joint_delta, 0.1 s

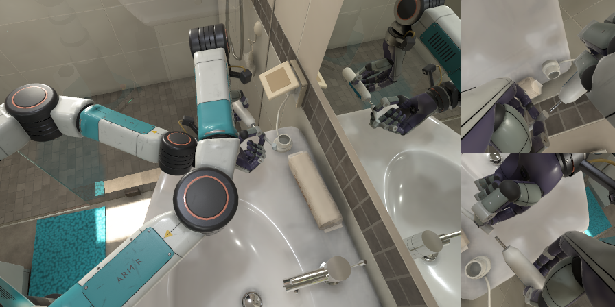R joints 93 21 -79 58 -104 103 58, 668 -191 1027, 56 -35 -75, -73 22 -65, 24, tips 15 27 122, 21 66 123, 4 66 123, -13 63 120, -28 63 108. L joints 84 -3 -91 78 22 -41 -98, 618 -293 1057, 79 -56 24, -5 34 94, 0, tips 17 -38 104, 19 -56 103, 7 -33 70, -8 -29 64, -17 -31 57. Torso joints 395. Camera 262 -409 1633, 41 25 -88, 51 -86 -1

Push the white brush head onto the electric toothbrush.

R502496508479517513494485t501512497i500493498m500496499r500498499l500500500 L451509522514369517548500t501494497i501505497m500500500r500500498l501500501
